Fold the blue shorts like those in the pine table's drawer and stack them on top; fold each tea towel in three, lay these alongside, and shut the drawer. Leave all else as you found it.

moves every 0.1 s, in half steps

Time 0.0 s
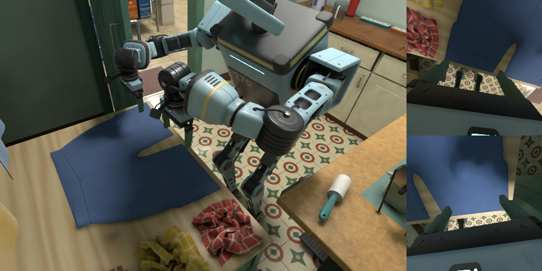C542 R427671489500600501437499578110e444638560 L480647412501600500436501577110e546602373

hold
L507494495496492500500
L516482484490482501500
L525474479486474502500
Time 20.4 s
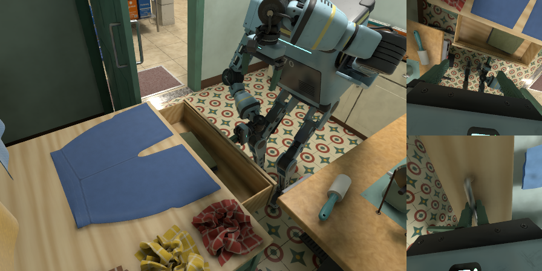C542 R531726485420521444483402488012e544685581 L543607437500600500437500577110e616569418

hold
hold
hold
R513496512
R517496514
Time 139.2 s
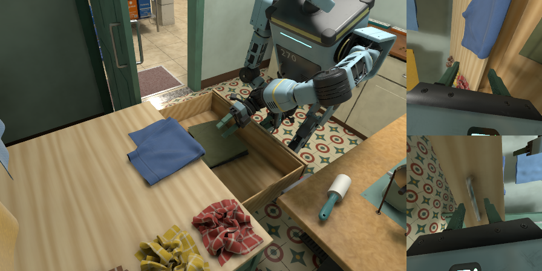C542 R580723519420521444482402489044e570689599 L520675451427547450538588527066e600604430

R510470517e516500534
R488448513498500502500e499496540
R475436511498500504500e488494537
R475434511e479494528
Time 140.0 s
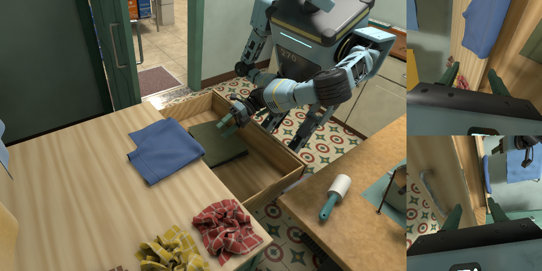C542 R572700524419518444485402490059e565687611 L520675451427547450538588527066e600604430

R432446514500500498500e447480524
R432446514502500498500e447478524
R430446512502500498500e449476524
R430448512e449474522
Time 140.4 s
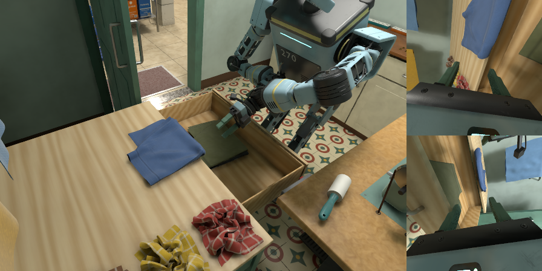C542 R558688526420520444483402489066e553682617 L520675451427547450538588527066e600604430

R430464500502502496500e450474512
R427484484503500494500e454476501
R426494475503500494500e454476497
R424496475505500494500
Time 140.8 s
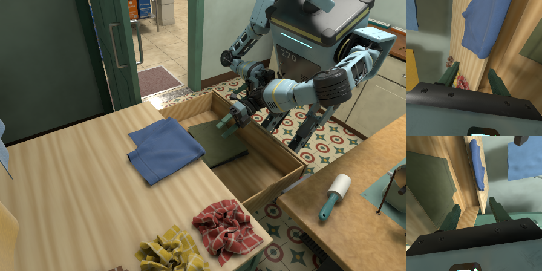C542 R542683524420524445480403487066e543677618 L520675451427547450538588527066e600604430

R424494475505500494500
R426496475505500493500
R426496475505500493500e459474493
R426496475505500494500e459470491
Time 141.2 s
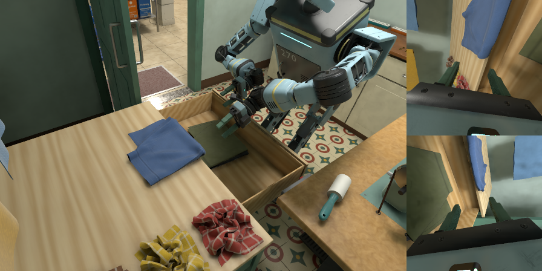C542 R524682518422531446475405483066e534672617 L520675451427547450539588527066e600604430

R426494475503500494500e462470494
R426496475503500494500e465474492
R429504470503500494500e471480487 L494514503498500502500
R433514466502500496500e478486481 L485526506498500504500e489538509
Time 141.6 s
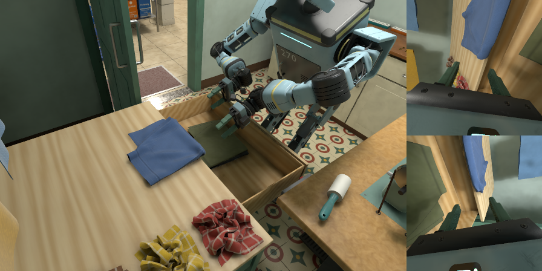C542 R508682512423535447471406481066e527666615 L519677451427546450538589526066e599605430

R436520462 L479534508495500506500e491558511
R438522463502500498500 L481536508495498506500
R438518463 L481534508495500506500
R438520463502498498500 L481536510497500506500
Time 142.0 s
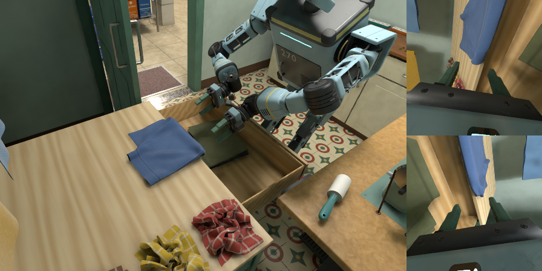C542 R495687504423536447470407480066e524664609 L515685453425541448534591523066e597616433

R438522463 L483536510497500506500
R440518463500500498500 L483534510495500506500
R462512478 L489522505
R487504490 L496508502500500502500
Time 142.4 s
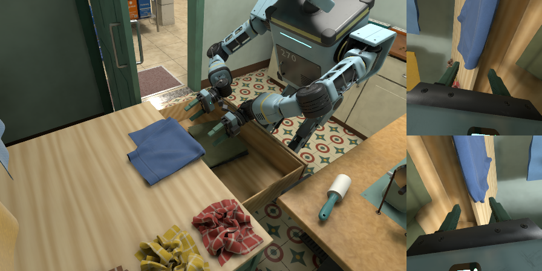C542 R484690497424537447469407479066e522664603 L512690454424538447531593521066e594622437

R500500500
hold
hold
hold
R502502502
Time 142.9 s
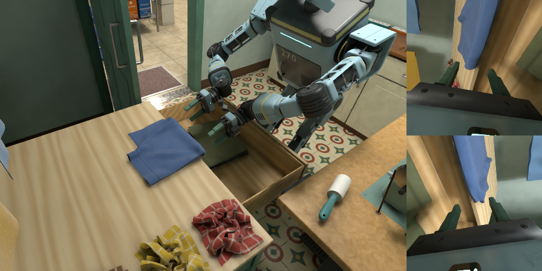C542 R484690497424537447469407479066e522663603 L512690454424537447531593521066e594623437

hold
hold
R500502500
hold
hold
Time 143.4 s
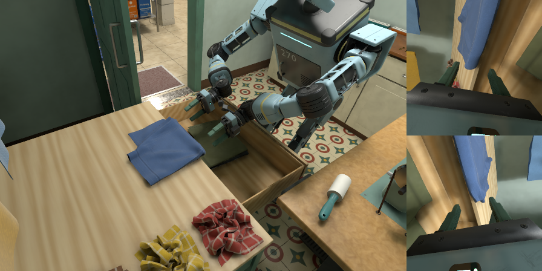C542 R485691498424537447469407479066e522664603 L512690454424537447531593521066e594622437

R491504493 L491504495
R480506486e491492487 L481508488
R474508483 L478510485
R474508483 L478508485
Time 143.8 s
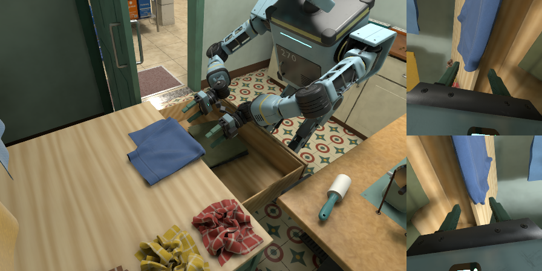C542 R481692495424537447469407479066e521663601 L509692452424537447531593521066e594623438

R476510485 L478508485e493498507
R476506485 L478508485e493502509
R474508485502500500500 L476508485e497510506
R474508483 L478508485e502516504
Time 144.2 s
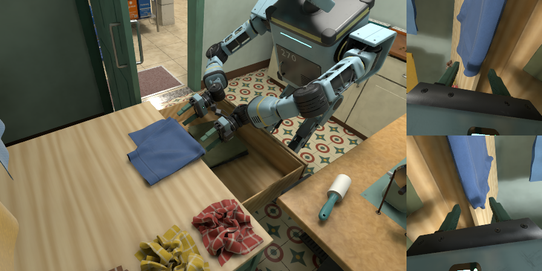C542 R476693492424537447469407479066e520662597 L504693449424537447531593521066e592625440

R476510483 L478510485e504518502
R476508483 L478508485e504518504
R476510485 L480510486
R478506485 L479506488
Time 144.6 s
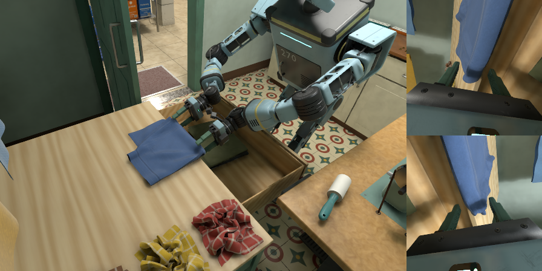C542 R470695488424538447469407479066e520662593 L499695446424538447531593521066e593628441

R485506490 L487506492
hold
hold
hold
hold
